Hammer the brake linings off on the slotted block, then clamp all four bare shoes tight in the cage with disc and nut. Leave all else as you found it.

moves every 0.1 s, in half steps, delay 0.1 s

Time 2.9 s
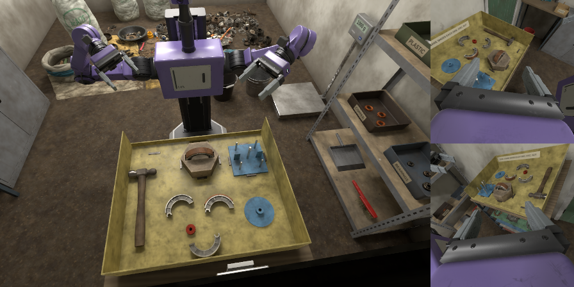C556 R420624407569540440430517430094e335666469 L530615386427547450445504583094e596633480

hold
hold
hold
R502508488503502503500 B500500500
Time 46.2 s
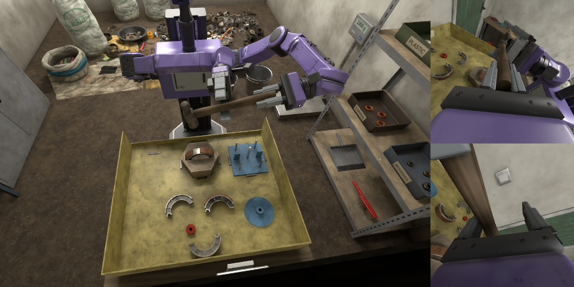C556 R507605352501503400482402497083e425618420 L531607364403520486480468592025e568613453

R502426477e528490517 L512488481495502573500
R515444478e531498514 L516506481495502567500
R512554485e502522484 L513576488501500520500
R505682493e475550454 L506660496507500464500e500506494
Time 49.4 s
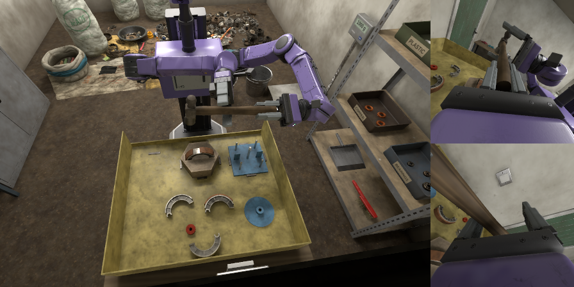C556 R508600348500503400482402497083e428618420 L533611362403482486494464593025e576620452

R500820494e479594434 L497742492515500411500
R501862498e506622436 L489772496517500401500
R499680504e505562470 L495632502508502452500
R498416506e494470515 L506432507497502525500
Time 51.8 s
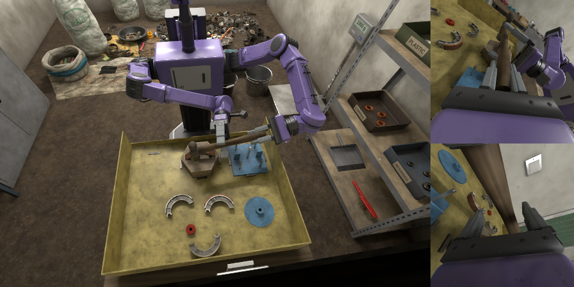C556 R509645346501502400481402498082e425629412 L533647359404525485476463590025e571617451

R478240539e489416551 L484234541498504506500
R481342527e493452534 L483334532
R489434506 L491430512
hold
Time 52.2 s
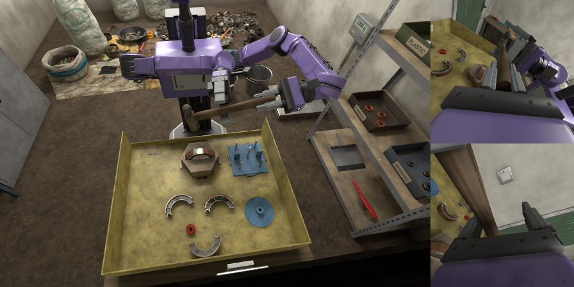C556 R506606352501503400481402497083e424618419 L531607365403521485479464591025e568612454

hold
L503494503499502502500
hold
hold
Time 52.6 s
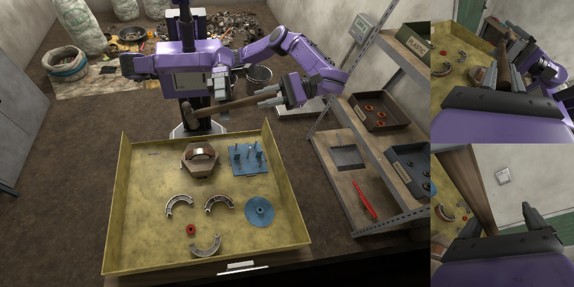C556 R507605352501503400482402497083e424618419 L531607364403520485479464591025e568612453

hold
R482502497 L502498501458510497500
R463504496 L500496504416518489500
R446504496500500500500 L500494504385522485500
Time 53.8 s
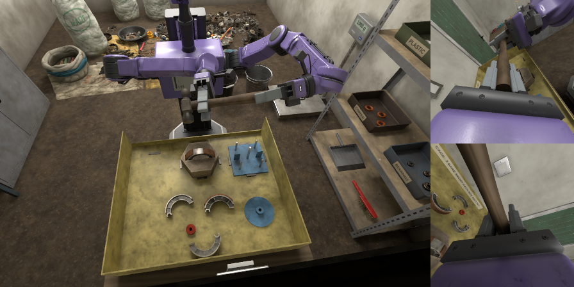C556 R494612350502502400482402498028e410619416 L531607364403521485504568573025e568612453

R500508500501500498490
R499504502501500498490
hold
hold
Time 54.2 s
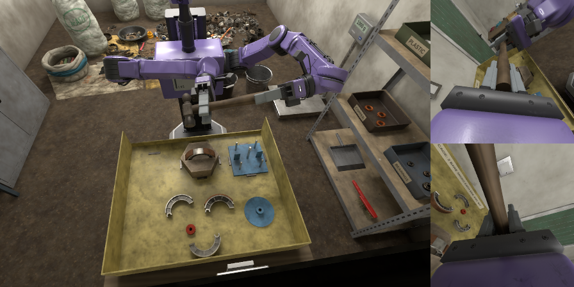C556 R494614350502502400482402498027e410619416 L531608364404523486505568573025e568612453

R497500501
hold
hold
L499498502500500500500
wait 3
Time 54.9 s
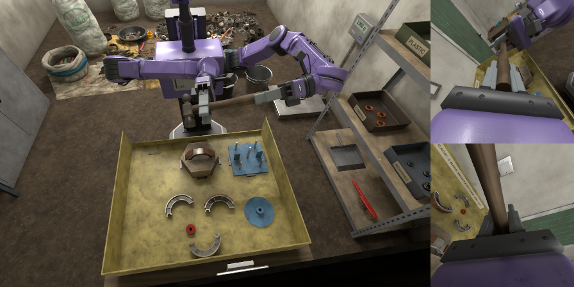C556 R494614350502502400482402498027e410619416 L530608364404523486505568573025e568612453

L501498503
L499498502500500500500
hold
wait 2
L499500502500500500533
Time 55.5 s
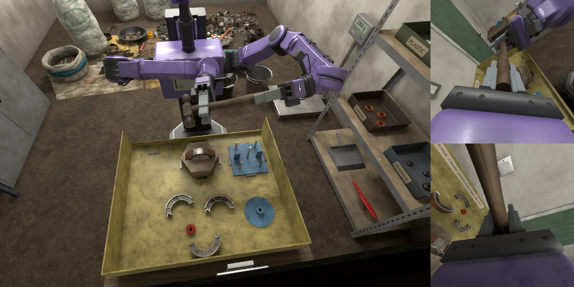C556 R494614350502502400482402498027e410619416 L530608364404523486506568573025e568612453

hold
hold
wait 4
L499498502499500502500
L499496502499500508500
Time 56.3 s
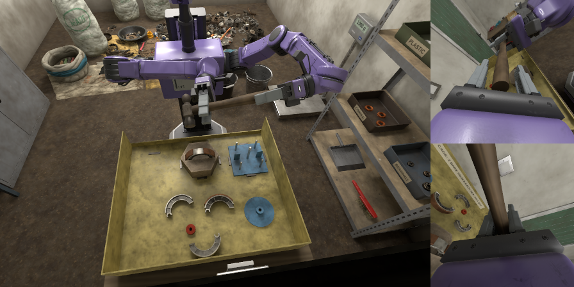C556 R494614350502502400481402497027e410620416 L530608364404523486506568573058e568612453

L499496504
L500496504498498506500
hold
L499498502
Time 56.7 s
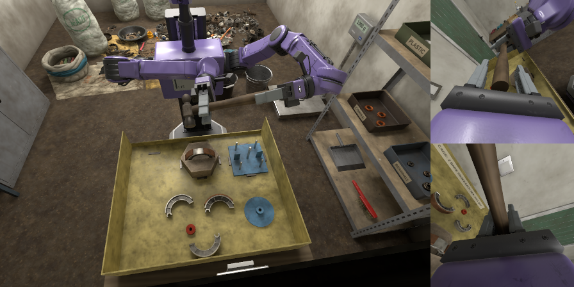C556 R494614350502502400481402497027e410620416 L530607365403520485503569573058e569612454

hold
R497498501
R481502499
R459506495
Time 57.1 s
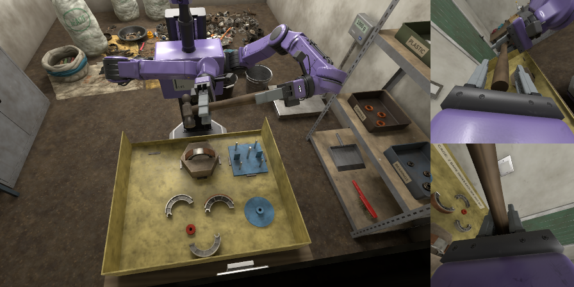C556 R494614350502502400481402497027e409619416 L530607365403519485502569573058e569612454

R429510490e431508497
R404514486e410514499
R389512482502500494500e395520504
R385506481503500486500e393524510
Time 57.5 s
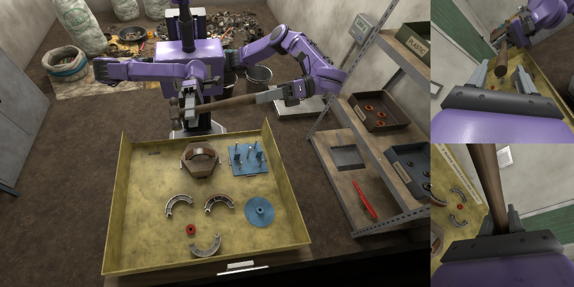C556 R479617348502502400480402497027e395621416 L530607365403520485502569573058e569612454

R397486479505500470500e405524512
R414468479507498455500e423520515
R430456481507498445500e440518515
R437456484508498441500e449518515
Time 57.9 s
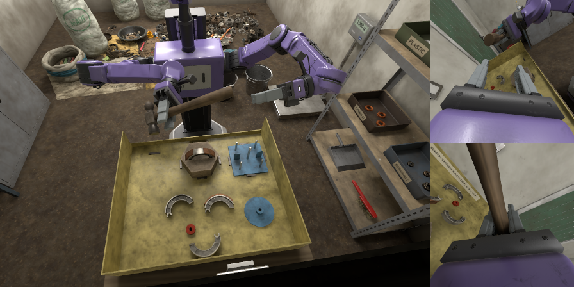C556 R463613344504505400457410494027e380625418 L530607365403520485502569573058e569612454

R439462485508498441500e454520512
R438472482508498441500e454522512
R438484482511500440500e456524513
R440492483511500440500e456526513
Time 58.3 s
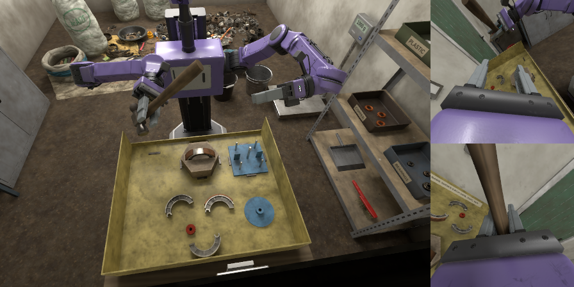C556 R452608341508508401427432489027e372630421 L530607365403520485502569573058e569612454

R440502483512500442500e456530515
R440514483512500442500e453534516
R440526483512502442500e455538517
R440534483512502442500
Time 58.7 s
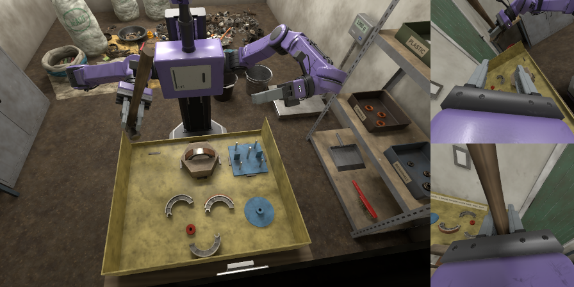C556 R442610338511511401408464486027e364635423 L530607365403520485502569573058e569612454

R444538485512502447500
R449536487513502451500
R462528492510502463500
R476516495507502477500
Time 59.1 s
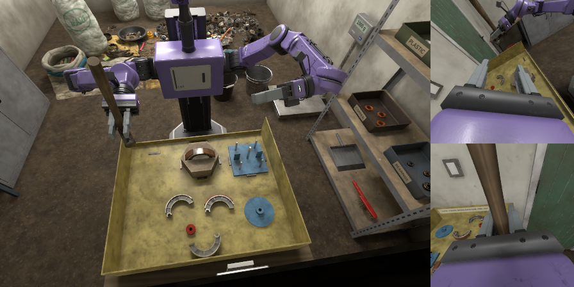C556 R432617335514514402401494485027e357641427 L530607365403520485502569573058e569612454

R490506498
R497500501501500496500
hold
hold
R499498502
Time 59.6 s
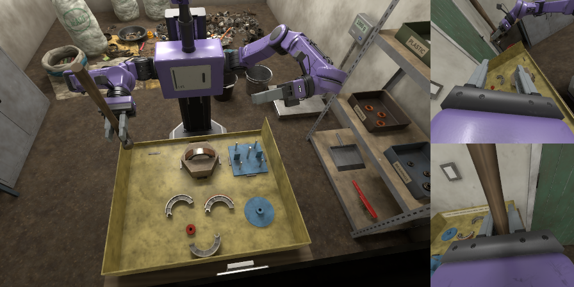C556 R431618335514514402401499486027e356642428 L530607365403520485502569573058e569612454

L500498500
L492490486501496503500
L480480469500488504500
L458468443502478507500
R499496502501500498500 L441464421502468507500
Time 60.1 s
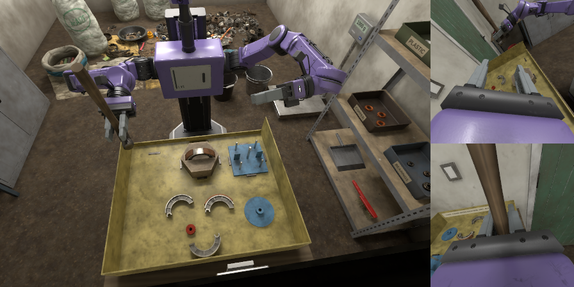C556 R431618335514514402401499486027e356642428 L528605361403518481498568573058e566611453

L426466404500460506500
L420474398497454501500
L416492396492448493500
L416510403488442482500e404454510
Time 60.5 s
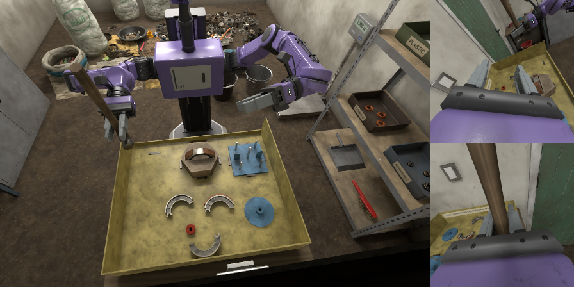C556 R431618335514514402401500486027e356642428 L515600345410516460480568570058e555607449

L417536421483438472500e393444531
L424554442478436462489
L432572469474438456500
L443582493474442451483
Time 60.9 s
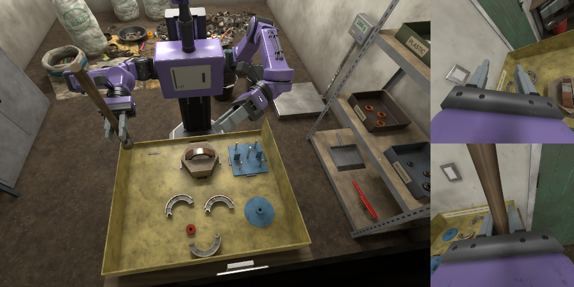C556 R431618335514514402401500486027e356642428 L500606331433523430471579554047e537598456

L459580512478452457500
L472568521483464466500
L480560524487474473500e567500511
L480558529490478475500e633526477
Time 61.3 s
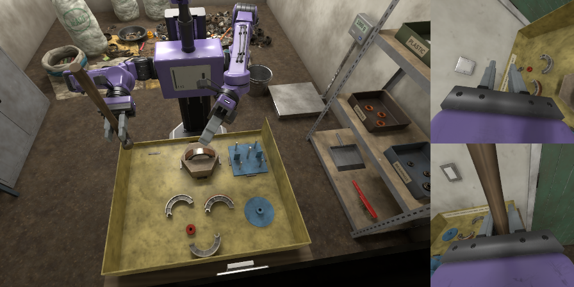C556 R431618335514514402401500486027e356642428 L492620333462525411480592534030e532594463

L480560540487474472500e636536465
L481564555484468470500e564522480
L472570571479466470500
L469576580479466472500e455486506
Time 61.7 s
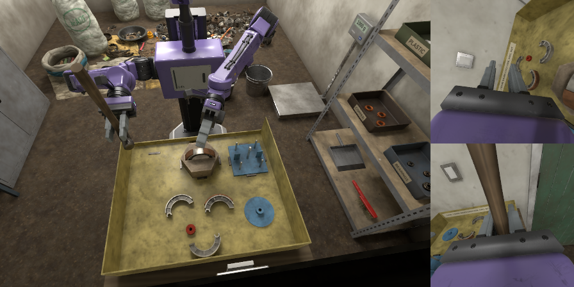C556 R432618335514514402401500486027e356642428 L490631340480523405490596526030e547598459

L476584585484468475500e450490496
L484588586486470480500e451498487
L490590586491470484500e450502480
L490586586492472486500e438502482
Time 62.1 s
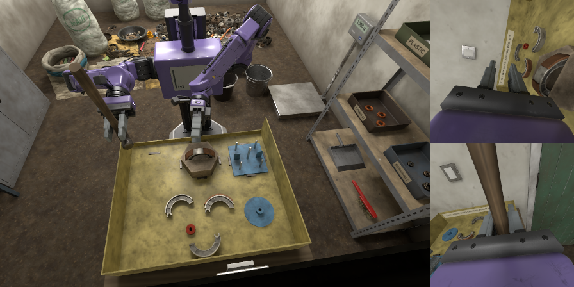C556 R431618335514514402401500486027e356642428 L485645354500515401500599515030e539597458

L493572574494476489500e433500489
L495554556497482492500
L500532532498488495500
L502516516
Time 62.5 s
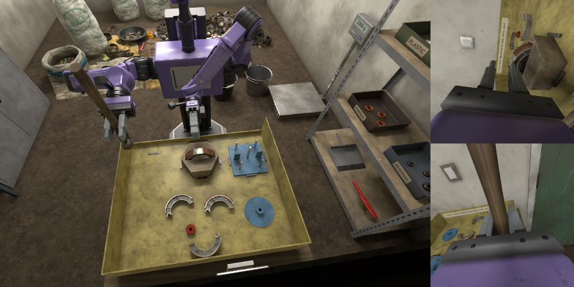C556 R431618335514514402401500486027e356642428 L483657367513511401505599511030e529597457

hold
hold
hold
hold
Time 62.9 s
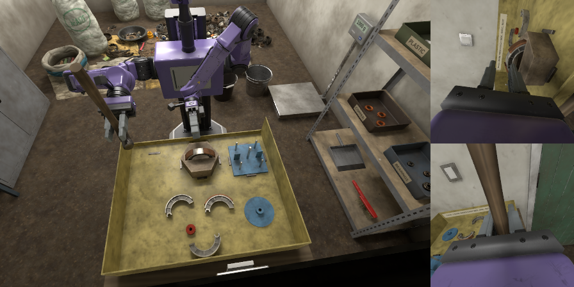C556 R431618335514514402401500486027e356642428 L483658368515511402506599512030e528597457

hold
hold
L503500499
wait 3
L500500500
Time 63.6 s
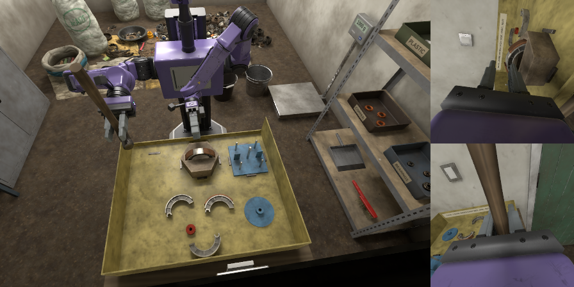C556 R431618335514514402401500486027e356642428 L484658367515511402506599512030e528597457

L504510491
L509524478
L514534465
L516536459
L513530460500502500500
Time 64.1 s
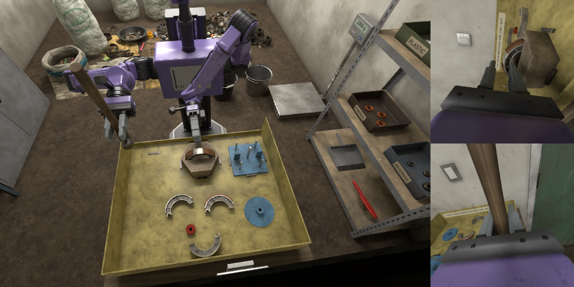C556 R431618335514514402401500486027e356642428 L485662363515511402506599512030e527600452

L512518464
L507510466
L507504466
L506504468
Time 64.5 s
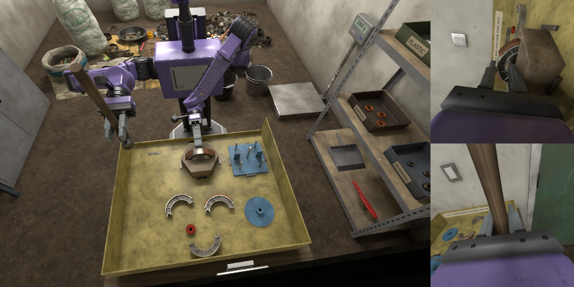C556 R431618335514514402401500486027e356642428 L487666356515510402506599511029e527603448

L505506470
L506506479
L505506487500500500471
hold
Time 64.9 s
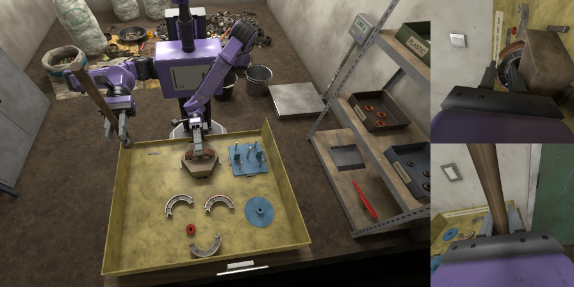C556 R431618335514514402401500486027e356642428 L487666352514511402505599511028e528604446

hold
hold
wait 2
R503496499 L504500495
R503484499e501490498 L504488495e496486500
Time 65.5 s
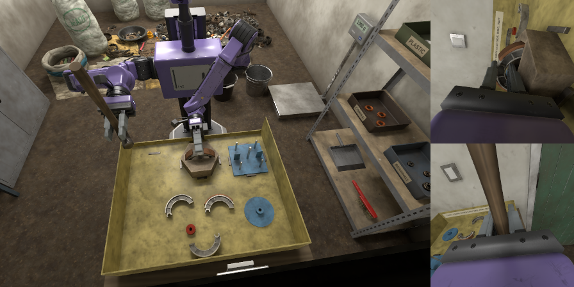C556 R431618335514514402401500486027e356642428 L487666352514510402505599511024e528604446

R503468499e501472498 L504470495e496468500
R503448499e501454498 L504448495e497452501
R501434503e503442499 L505432498e501444503
R501432503e503442499 L504434500e501444503
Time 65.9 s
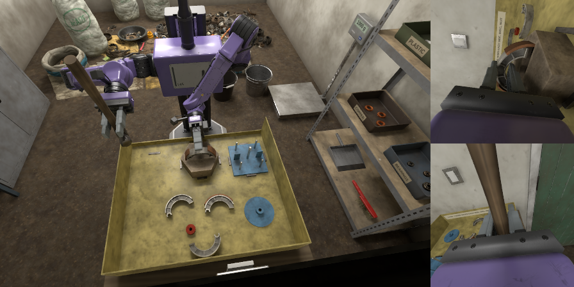C556 R431611335514514402401500486027e356636427 L487659351514511402506599512024e528597446

R501440503e500444500 L501440503e499446502
R501446503e500448500 L499446504e498448499
R499446502e500446500 L499446502e498448499
R499444502e500446500 L499446502e500448500
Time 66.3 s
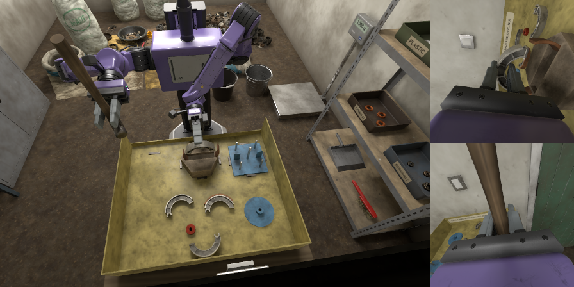C556 R431601335514514402401500486027e357626427 L487649351514511402506599512024e528588447

R501446503e499448502 L501448503e498450499
R501458503e497454501 L501458503e495454496
R501474503e497470501 Le494468493
hold
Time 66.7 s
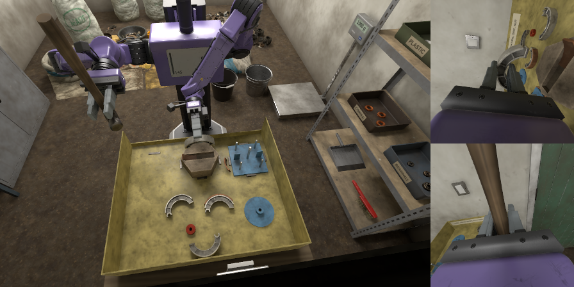C556 R431593335514514402401500486027e356618427 L488641351514511402505599511024e527580446

hold
hold
hold
hold
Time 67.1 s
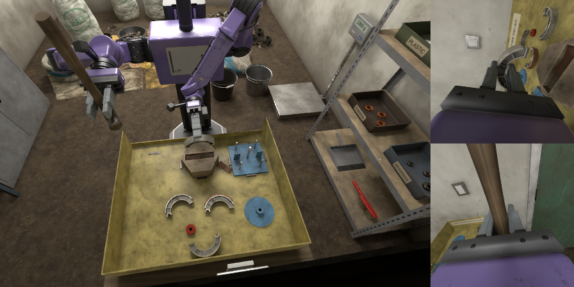C556 R431593335514514402401500486027e356618427 L487642351514511402506599512024e527579446

hold
hold
hold
hold
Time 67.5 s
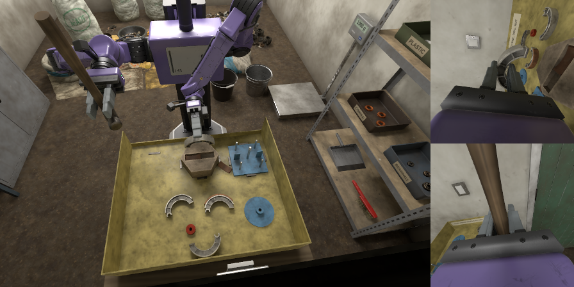C556 R431593335514514402401500486027e356618427 L487642351514511402506599512024e527579446

L518482492503490497500
L538464480508480495500
L564442467517466489500
L584432460526456489500
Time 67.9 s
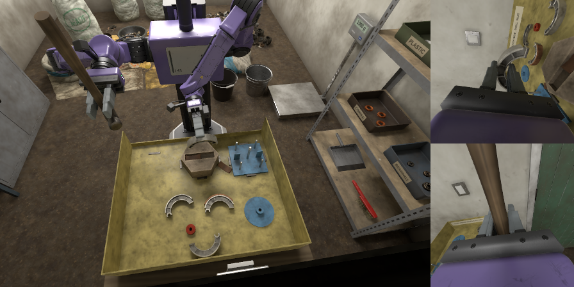C556 R431593335514514402401500486027e356618427 L493637348524514404507598517024e528578447

L602432458537448489500
L609442463547448490500
L608466476560454495500
L603490489568462503500
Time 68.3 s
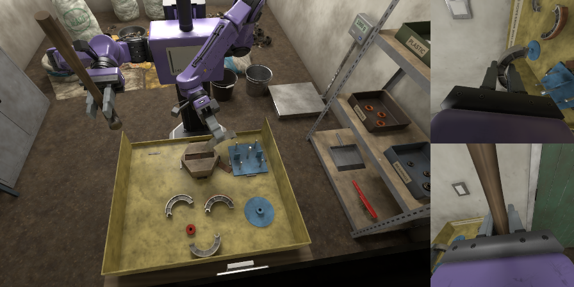C556 R431593335514514402401500486027e356618427 L511627341553535423504590543024e529578447

L592514500573472511500
L583532509574480518500
L568550513573490526500
L557560518571498534500
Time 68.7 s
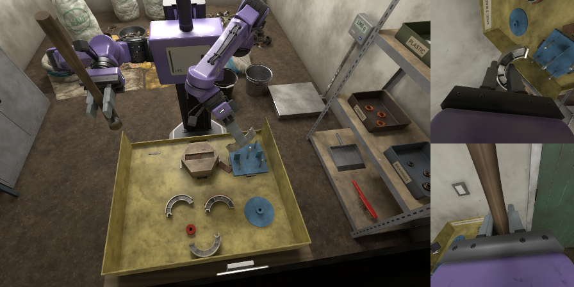C556 R431593335514514402401500486027e356618427 L526631341557568454488562578024e534584440

L546568520566508541500
L537572521561514547500
L530574518554522553500
L523574518546524559500
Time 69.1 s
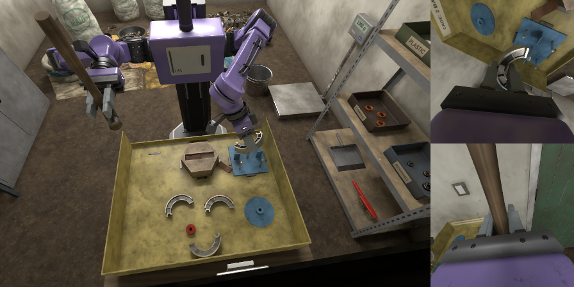C556 R431593335514514402401500486027e356618427 L533644344533593483483524596024e542593433

L518578514537524555500
L513580511527520547500
L507572509516514530500
L502558505
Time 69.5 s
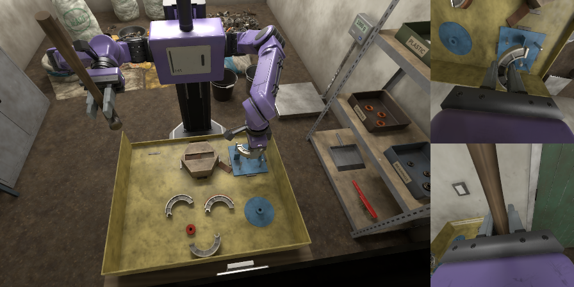C556 R431593335514514402401500486027e356618427 L536658346503600499492501600024e551603429

L500534504
hold
L501500503500500500500
hold
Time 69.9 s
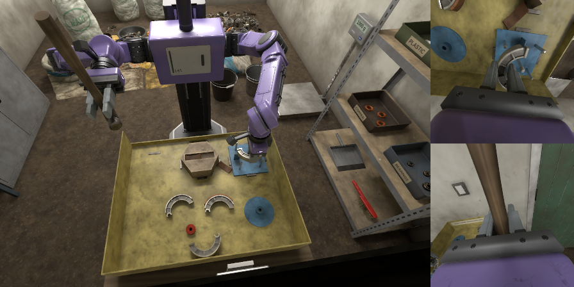C556 R431593335514514402401500486027e356618427 L536662346502600500493500600024e552605429

hold
L502508505497500501500
L505520508497498503500
L505534510
L503546508
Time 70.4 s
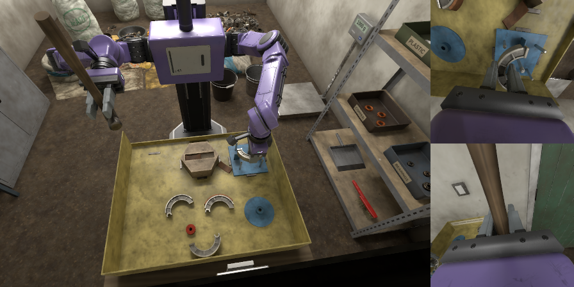C556 R431593335514514402401500486027e356618427 L536664347501600499492501600024e555605430

L501554503
L500556500
L500554500
L499550502
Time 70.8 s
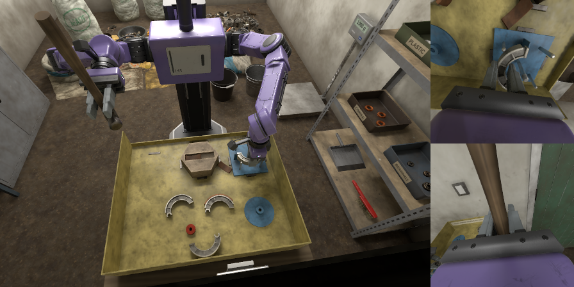C556 R431593335514514402401500486027e356618427 L536674347500600499492501600024e557609429

L499540502
L499530502
hold
hold
